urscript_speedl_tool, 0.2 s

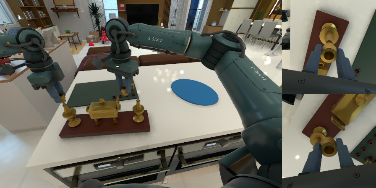R -67 263 369, 0 100 0, -85 0 53, 29. L -324 282 344, 0 100 0, -18 0 98, 29. Base. Head -22 38. Camera 486, 0 62 79, 100 0 0

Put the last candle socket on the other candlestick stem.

speedl(in_tool([-0.020, -0.030, 0.003, 0.00, 0.00, -0.71]), a=5) # right
rq_move(255) # right
speedl(in_tool([0.000, 0.000, 0.000, 0.00, 0.00, 0.00]), a=5) # left
rq_move(255) # left
set_base([0.000, 0.000, 0.00])
set_head([0.00, 0.00])
